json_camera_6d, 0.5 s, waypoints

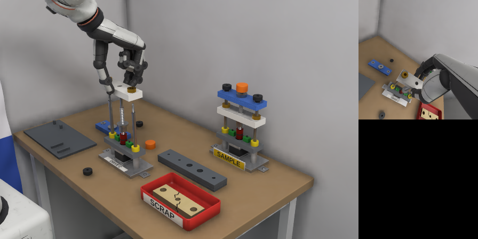R -158 -93 1171, 1 91 42, 75 -29 60, 37, tips 22 38 176, 34 97 178, 9 97 177, -15 61 80, -31 59 73. Base. Camera 651, -1 -91 -42
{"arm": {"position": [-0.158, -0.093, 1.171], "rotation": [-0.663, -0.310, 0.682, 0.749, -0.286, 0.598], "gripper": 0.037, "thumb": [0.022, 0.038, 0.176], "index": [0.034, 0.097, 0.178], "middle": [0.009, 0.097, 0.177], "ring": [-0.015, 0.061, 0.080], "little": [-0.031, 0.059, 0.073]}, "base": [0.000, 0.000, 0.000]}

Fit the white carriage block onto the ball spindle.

{"arm": {"position": [-0.158, -0.068, 1.182], "rotation": [-0.674, -0.306, 0.673, 0.739, -0.294, 0.606], "gripper": 0.022, "thumb": [0.026, 0.079, 0.161], "index": [0.031, 0.075, 0.171], "middle": [0.008, 0.076, 0.169], "ring": [-0.015, 0.061, 0.079], "little": [-0.030, 0.059, 0.073]}, "base": [0.000, 0.000, 0.000]}
